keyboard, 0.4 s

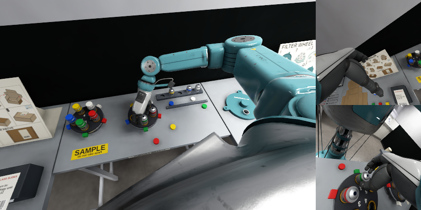R -63 468 276, 0 100 1, -50 0 -87, 38, tips 15 20 124, 24 73 125, 6 73 126. L -510 62 90, 0 100 0, 52 0 -85, 96, tips 15 12 123, 21 -106 124, 4 -106 125. Base. Head -31 54. Camera 590, 0 81 59, 100 0 0

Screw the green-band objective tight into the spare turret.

R> w1 q46
